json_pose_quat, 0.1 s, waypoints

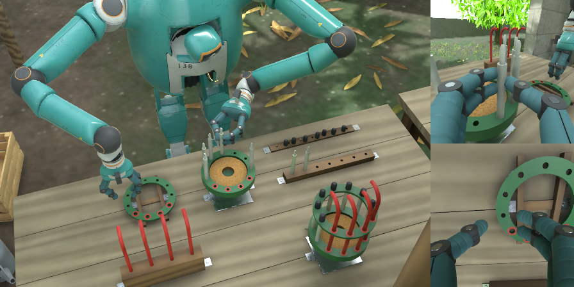R 464 -323 79, 1 0 -100, 0 100 0, 37, tips 0 -28 146, 12 27 147, -12 27 147. L 430 -9 176, 77 -64 -7, -64 -77 -1, 5, tips 0 10 144, 12 -12 146, -12 -11 146. Base. Camera 1363 -259 1273, -63 16 -76, 28 96 -4
{"right": {"position": [0.464, -0.323, 0.079], "rotation": [0.005, 0.000, 1.000, 0.002], "gripper": 0.037, "thumb": [0.000, -0.028, 0.146], "index": [0.012, 0.027, 0.147], "middle": [-0.012, 0.027, 0.147]}, "left": {"position": [0.430, -0.009, 0.176], "rotation": [0.228, 0.686, -0.254, 0.643], "gripper": 0.005, "thumb": [0.000, 0.010, 0.144], "index": [0.012, -0.012, 0.146], "middle": [-0.012, -0.011, 0.146]}, "base": [0.000, 0.000, 0.000]}

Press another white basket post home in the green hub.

{"right": {"gripper": 0.038}, "left": {"position": [0.430, -0.008, 0.176], "gripper": 0.000, "thumb": [0.000, 0.000, 0.140], "index": [0.012, -0.004, 0.143], "middle": [-0.012, -0.003, 0.143]}}
